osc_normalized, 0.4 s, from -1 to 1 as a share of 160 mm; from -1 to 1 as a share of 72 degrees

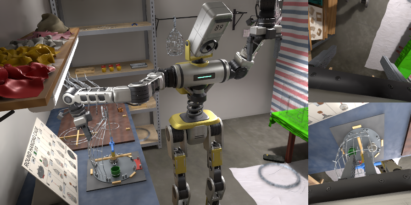R 214 -606 208, 1 21 -98, -100 3 -1, 21. L 379 136 532, 0 0 -100, 0 100 0, 110. Base. Camera 1303 -531 791, -90 20 -38, 24 97 -6

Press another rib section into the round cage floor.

[0.001, 0.001, -0.051, 0.000, 0.000, 0.000, 1.00, 0.000, 0.000, 0.000, 0.000, 0.000, 0.000, -1.00, 0.000, 0.000, 0.000]
